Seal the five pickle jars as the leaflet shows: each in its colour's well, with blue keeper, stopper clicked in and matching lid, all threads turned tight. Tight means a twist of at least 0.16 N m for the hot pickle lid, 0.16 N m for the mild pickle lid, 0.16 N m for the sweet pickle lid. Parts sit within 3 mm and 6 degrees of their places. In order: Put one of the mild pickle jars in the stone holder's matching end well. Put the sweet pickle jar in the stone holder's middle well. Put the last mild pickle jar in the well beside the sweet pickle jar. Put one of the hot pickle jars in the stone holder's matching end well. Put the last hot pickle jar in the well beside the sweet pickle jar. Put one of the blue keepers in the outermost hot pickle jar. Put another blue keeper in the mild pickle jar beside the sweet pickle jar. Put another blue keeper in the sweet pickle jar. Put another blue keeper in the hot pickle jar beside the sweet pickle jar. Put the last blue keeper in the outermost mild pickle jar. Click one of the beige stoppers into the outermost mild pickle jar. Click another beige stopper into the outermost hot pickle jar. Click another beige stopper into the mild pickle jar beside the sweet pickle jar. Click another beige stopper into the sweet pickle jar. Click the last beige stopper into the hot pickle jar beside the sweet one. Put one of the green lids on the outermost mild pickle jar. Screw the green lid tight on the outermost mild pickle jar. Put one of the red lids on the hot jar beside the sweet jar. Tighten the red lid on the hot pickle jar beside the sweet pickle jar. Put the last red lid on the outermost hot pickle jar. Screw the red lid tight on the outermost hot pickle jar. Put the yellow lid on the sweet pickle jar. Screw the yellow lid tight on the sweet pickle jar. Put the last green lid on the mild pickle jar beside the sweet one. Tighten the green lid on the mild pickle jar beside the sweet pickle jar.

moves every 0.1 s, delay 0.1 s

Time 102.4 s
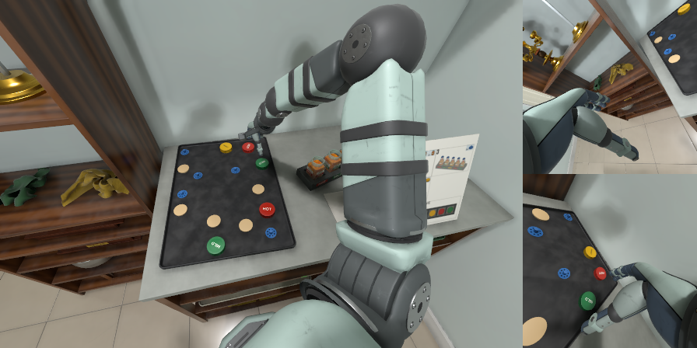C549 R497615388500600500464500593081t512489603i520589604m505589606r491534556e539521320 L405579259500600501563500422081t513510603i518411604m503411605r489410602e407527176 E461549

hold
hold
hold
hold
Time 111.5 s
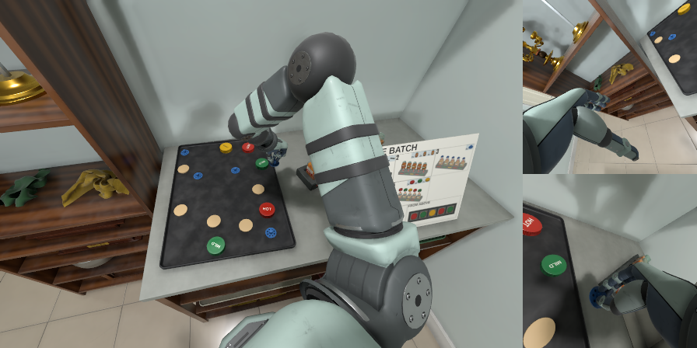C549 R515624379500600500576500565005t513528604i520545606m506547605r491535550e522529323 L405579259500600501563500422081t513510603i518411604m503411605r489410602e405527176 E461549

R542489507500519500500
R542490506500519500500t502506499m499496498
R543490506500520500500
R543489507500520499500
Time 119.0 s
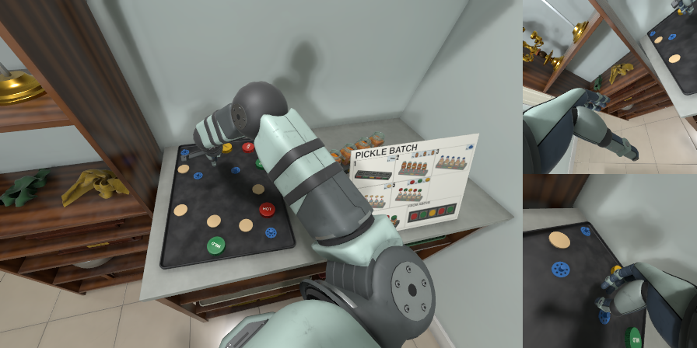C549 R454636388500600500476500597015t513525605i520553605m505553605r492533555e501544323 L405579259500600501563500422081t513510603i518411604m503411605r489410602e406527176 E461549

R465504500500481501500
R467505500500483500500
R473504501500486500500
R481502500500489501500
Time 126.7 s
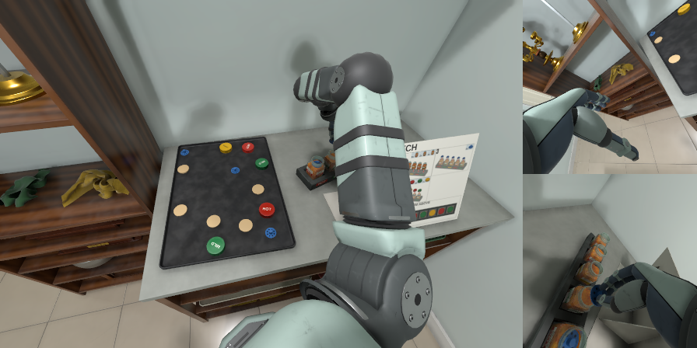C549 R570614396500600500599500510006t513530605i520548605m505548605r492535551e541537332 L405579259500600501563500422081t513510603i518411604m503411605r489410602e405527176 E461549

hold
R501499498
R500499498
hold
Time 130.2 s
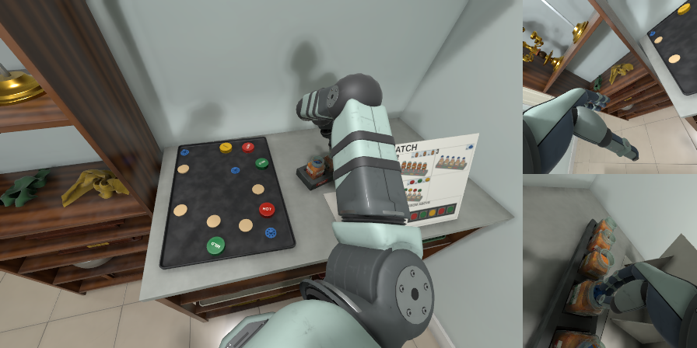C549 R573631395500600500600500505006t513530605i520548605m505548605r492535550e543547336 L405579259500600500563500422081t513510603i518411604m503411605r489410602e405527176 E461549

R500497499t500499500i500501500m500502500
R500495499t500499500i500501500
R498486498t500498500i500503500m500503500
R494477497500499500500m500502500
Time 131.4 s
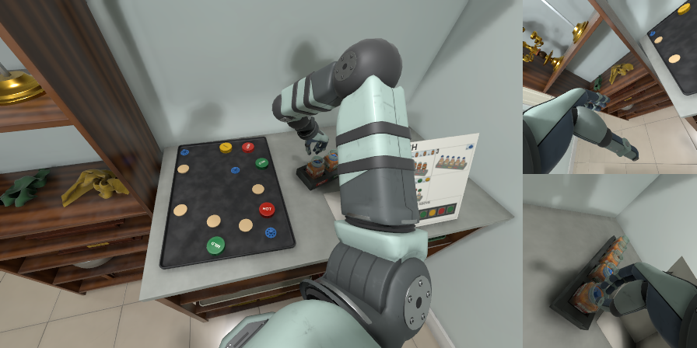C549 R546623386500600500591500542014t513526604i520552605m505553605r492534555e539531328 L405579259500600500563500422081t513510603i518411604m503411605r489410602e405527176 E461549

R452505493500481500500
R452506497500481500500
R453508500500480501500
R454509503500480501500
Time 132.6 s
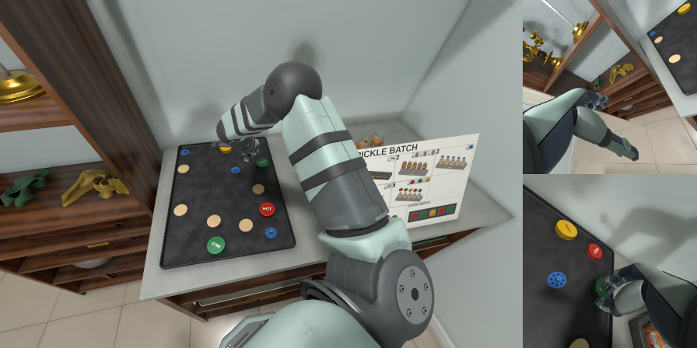C549 R487634391500600500529500596014t513526604i520552605m505553605r492534555e513539327 L405579259500600501563500422081t513510603i518411604m503411605r489410602e406527176 E461549

R471509510501487501500
R480506507500491500500
R491503503500495500500
hold
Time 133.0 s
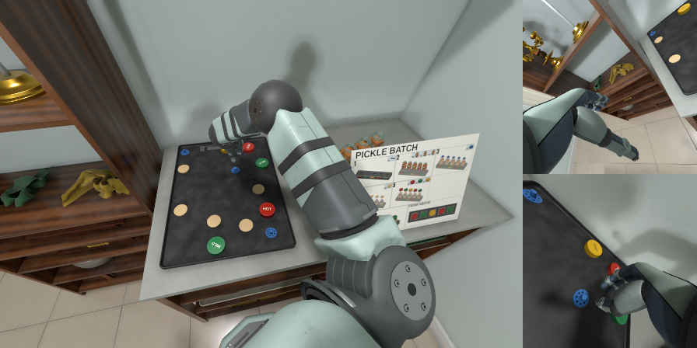C549 R474638395500600500509500600014t513526604i520552605m505553605r492534555e507546328 L405579259500600501563500422081t513510603i518411604m503411605r489410602e406527176 E461549

hold
hold
R501499500
hold
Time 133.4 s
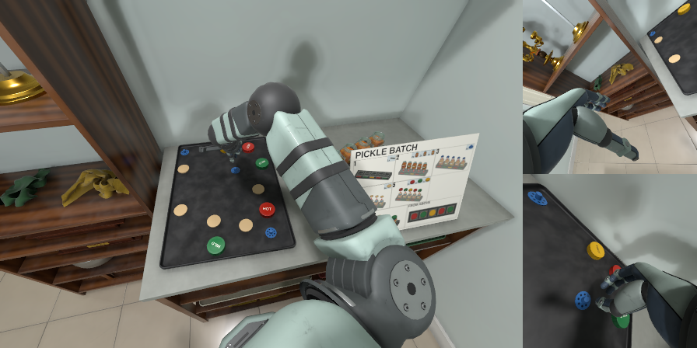C549 R474639396500600500507500600014t513526604i520552605m505553605r492534555e507547328 L405579259500600501563500422081t513510603i518411604m503411605r489410602e405527176 E461549

R501504499t500496500i500504500m500504500
R502514499t500493500i500507500m500507500
R502523499
R502527499
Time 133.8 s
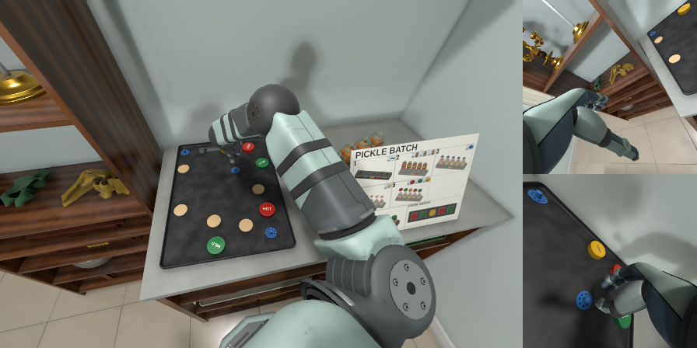C549 R474641396500600500507500600020t513523604i520556605m505556605r492534555e506548329 L405579259500600501563500422081t513510603i518411604m503411605r489410602e406527176 E461549

R501525499
R501518499
R501510500
R501505499
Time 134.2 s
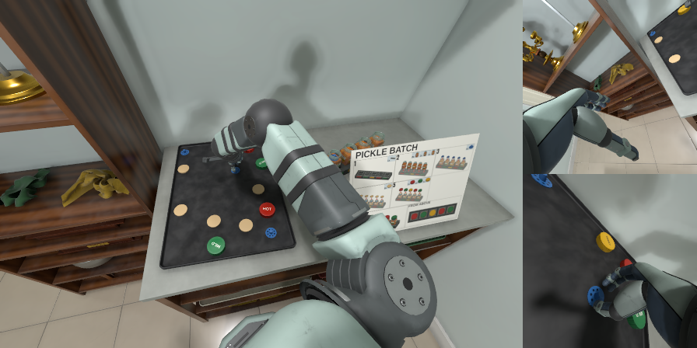C549 R474651395501600500507500600027t513520604i520559605m505560605r492534555e505555330 L405579259500600501563500422081t513510603i518411604m503411605r489410602e406527176 E461549

hold
R501500499
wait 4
R502499500
hold
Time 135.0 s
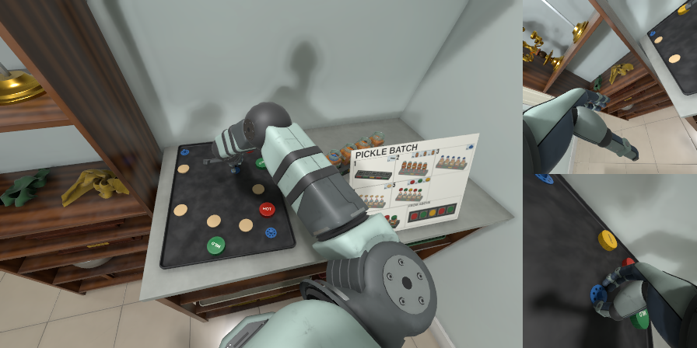C549 R474653396500600500507500600027t513520604i520559605m505560605r492534555e504557330 L405579259500600501563500422081t513510603i518411604m503411605r489410602e406527176 E461549

hold
hold
Rt500502501i500496500m500497500
Rt500504501i500495500m500495500
Rt500504500i500495500m500495500
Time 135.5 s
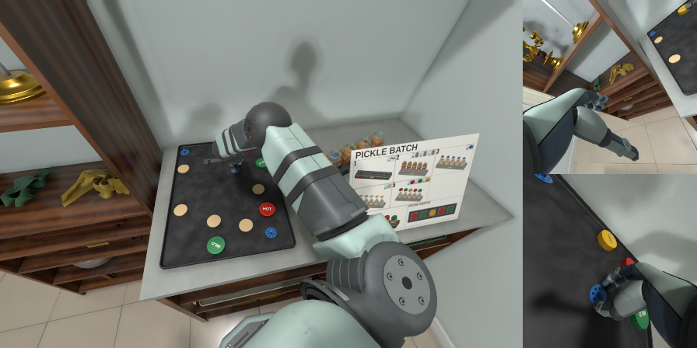C549 R474653396500600500507500600025t513520604i520558605m505558605r492534555e505557331 L405579259500600501563500422081t513510603i518411604m503411605r489410602e406527176 E461549

Rt500505500i500494500m500495500
Rt500505500i500495500m500495500
Ri500494500m500495500
Rt500505500i499494500m500495500
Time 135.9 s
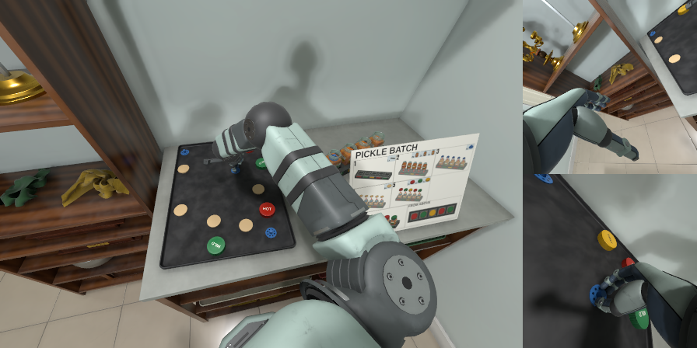C549 R474653396500600500507500600013t513526605i520551606m505552605r492534555e505557331 L405579259500600501563500422081t513510603i518411604m503411605r489410602e406527176 E461549

Rt500505500i499494500m500495500
Rt500505500i500494500m500495500
Rt500500499i500499500m500495500
Rt500505498i499496498m500499499
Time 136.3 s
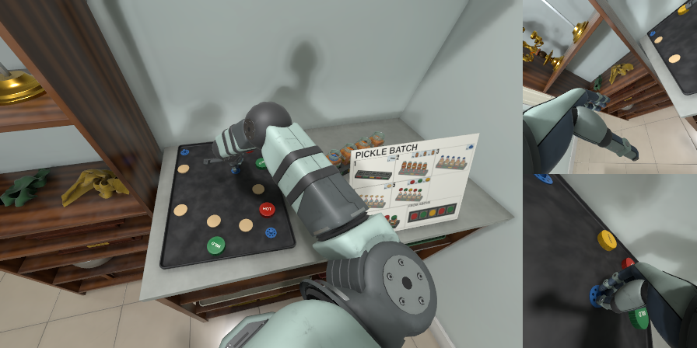C549 R474653396500600500507500600006t513528605i521546607m505547606r492534555e505557331 L405579259500600501563500422081t513510603i518411604m503411605r489410602e406527176 E461549

Rt500509497i499496498m500498498r500500498
R501496500t500508498i499497499m500500499
R501490500m500499499r500500497
R506483500500501501500t501506499m500498499
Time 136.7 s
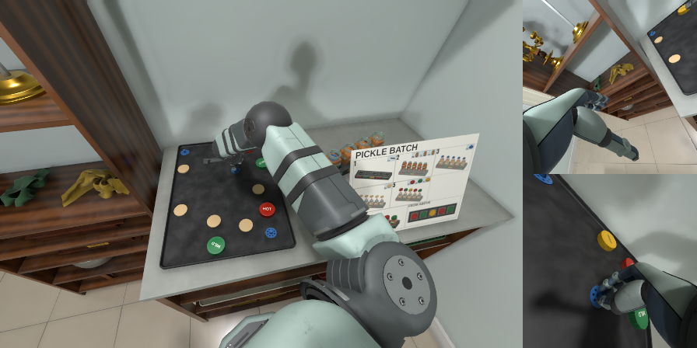C549 R474652396500600500507500600005t512529605i520546606m505547605r492534554e505556330 L405579259500600501563500422081t513510603i518411604m503411605r489410602e406527176 E461549

R514477500500503500500t501505499r500501498
R527476501500507500500
R541480502500511500500
R552483504500515500500
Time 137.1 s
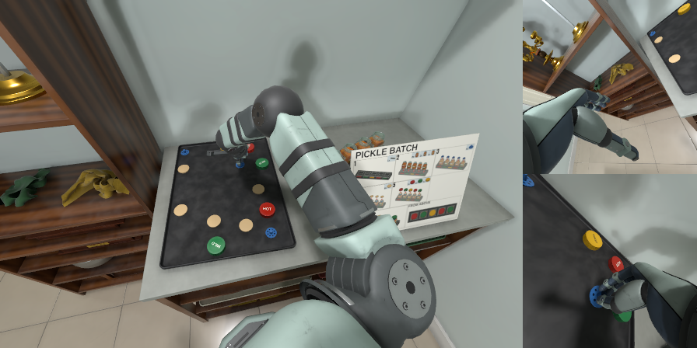C549 R482643396500600500514500599005t512529605i520547606m505548605r492535551e509549330 L405579259500600501563500422081t513510603i518411604m503411605r489410602e406527176 E461549

R555485504500516500500
R555485504500516500500
R555485504500515500500
R554484504500515500500
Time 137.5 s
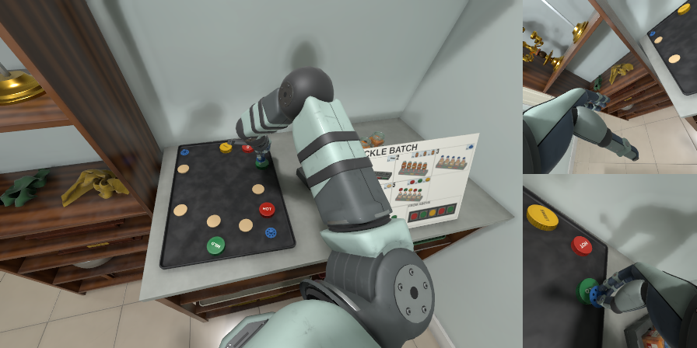C549 R504637398500600500536500593005t512529605i520547606m505548605r492535551e520542331 L405579259500600501563500422081t513510603i518411604m503411605r489410602e405527176 E461549

R554485503500516499500t502506498i499495498r500500499
R554485503500516499500
R554485504500516500500
R555484504500516500500
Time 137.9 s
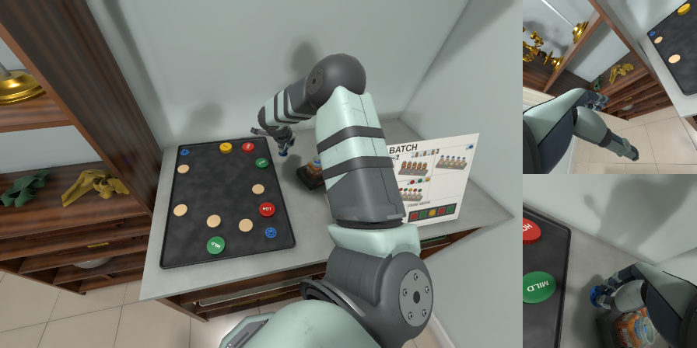C549 R526631400500600500556500583005t513529605i520546606m505547605r492535551e531537331 L405579259500600501563500422081t513510603i518411604m503411605r489410602e405527176 E461549

R555484504500516500500m500497499
R555485503500516499500
R554485503500516499500t501507498r500500499
R554485503500516500500
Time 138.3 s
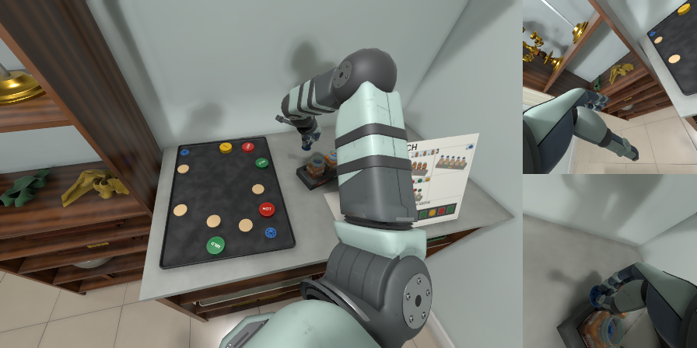C549 R549625401500600500574500568005t513529605i520546606m506547605r492535550e541535331 L405579259500600501563500422081t513510603i518411604m503411605r489410602e405527176 E461549

R554484504500515500500
R554485503500515500500
R554485503500516500500
R551486503500515499500
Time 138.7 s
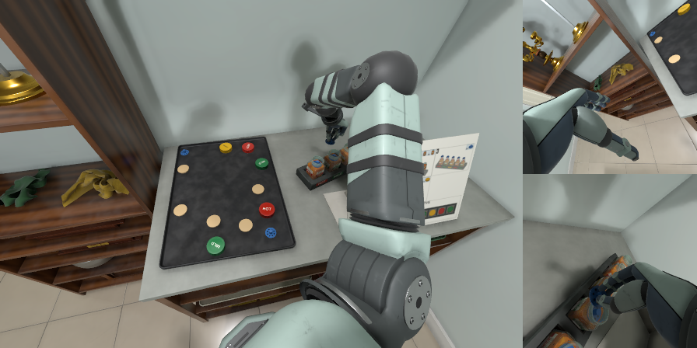C549 R571619403499600500587500550005t513529605i520546606m506547605r492535550e549536331 L405579259500600501563500422081t513510603i518411604m503411605r489410602e405527176 E461549

R546487502500513499500
R536489501500510500500
R526492500500508500500
R515495500500505499500
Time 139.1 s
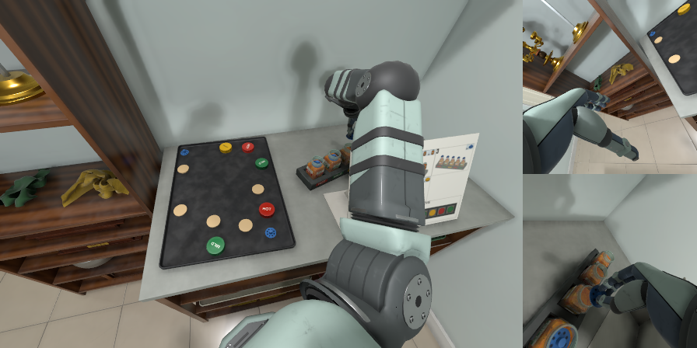C549 R589614404500600500594500534005t513529605i520546606m506547605r492535550e553540332 L405579259500600500563500422081t513510603i518411604m503411605r489410602e405527176 E461549

hold
hold
R500499498501500500500
hold
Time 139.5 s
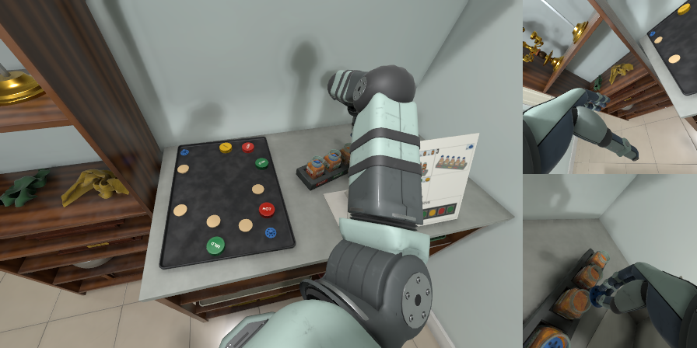C549 R591614405501600500595500531005t513529605i520546606m506547605r492535550e553542333 L405579259500600500563500422081t513510603i518411604m503411605r489410602e405527176 E461549

hold
hold
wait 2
R498498498
hold
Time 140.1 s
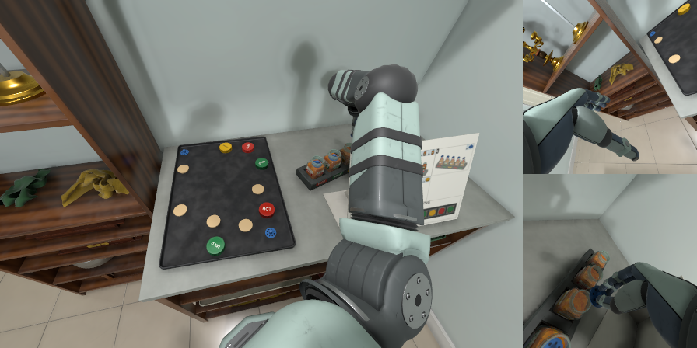C549 R591614404500600500595500531005t513529605i520546606m506547605r492535550e554542333 L405579259500600500563500422081t513510603i518411604m503411605r489410602e405527176 E461549

hold
hold
R500510499
R501520499
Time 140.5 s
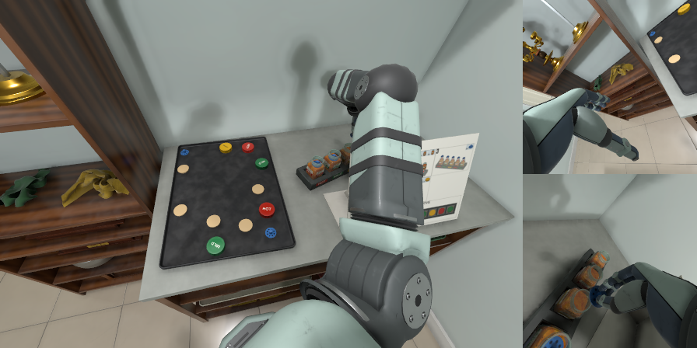C549 R591614404500600500595499531005t513529605i520546606m506547605r492535550e553541333 L405579259500600500563500422081t513510603i518411604m503411605r489410602e405527176 E461549

R501526499
R500523499
R500514498
R500505498
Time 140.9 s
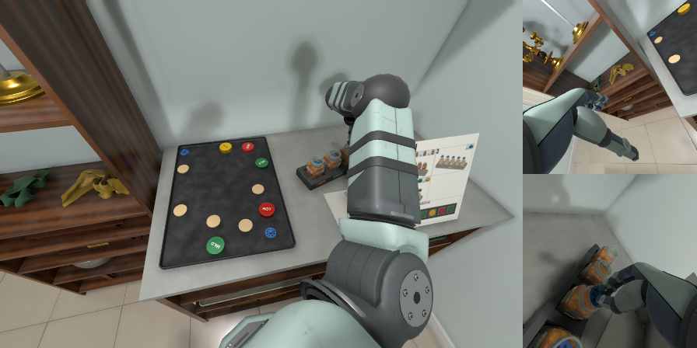C549 R591624404500600500595500531005t513529605i520546606m506547605r492535550e554546335 L405579259500600500563500422081t513510603i518411604m503411605r489410602e405527176 E461549

hold
R500499499
hold
hold
R500503499
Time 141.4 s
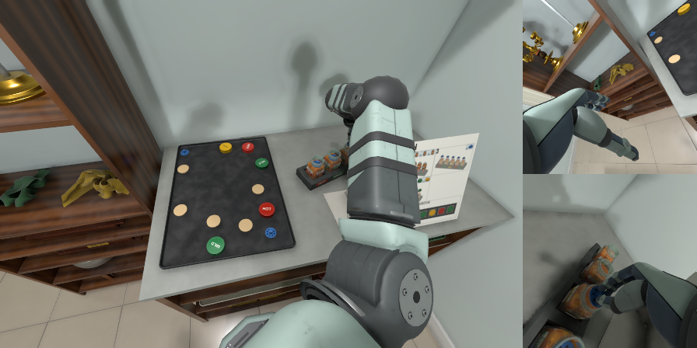C549 R591625405500600500595500531005t513529605i520546606m506547605r492535550e554547335 L405579259500600501563500422081t513510603i518411604m503411605r489410602e405527176 E461549

R500507499
R500509499
R500509498
R500509498
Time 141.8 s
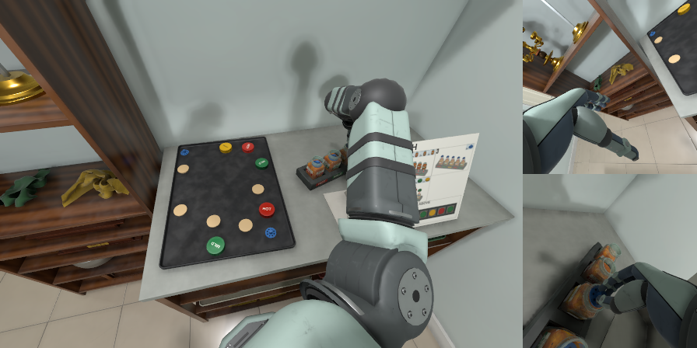C549 R591628405500600500595499531005t513529605i520546606m506547605r492535550e554549336 L405579259500600500563500422081t513510603i518411604m503411605r489410602e405527176 E461549

R500509498
hold
hold
hold
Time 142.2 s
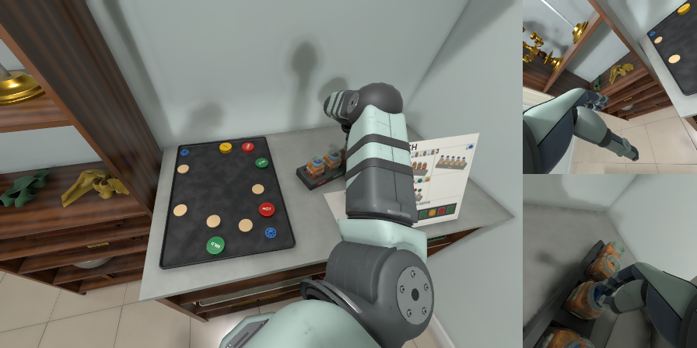C549 R591631405501600500595499531005t513529605i520546606m505547605r492535550e554551336 L405579259500600500563500422081t513510603i518411604m503411605r489410602e405527176 E461549

hold
R500499499t500503499i499498499m500498499
R500498499t500501500i500499500m500501500
Rt500499500i500501500
R500497498m500501500
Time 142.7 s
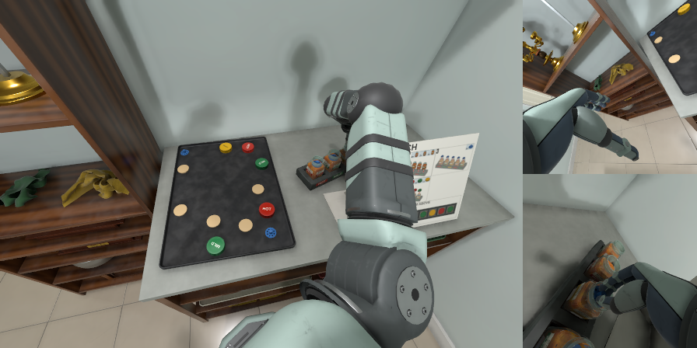C549 R591631405500600500595499531006t513528605i520547606m506547605r492535550e554551336 L405579259500600500563500422081t513510603i518411604m503411605r489410602e405527176 E461549

R500497498t500499500i500501500m500501500
R500495499t500499500i500502500m500502500
R500489499t500496500i500505500m500505500
R500483499
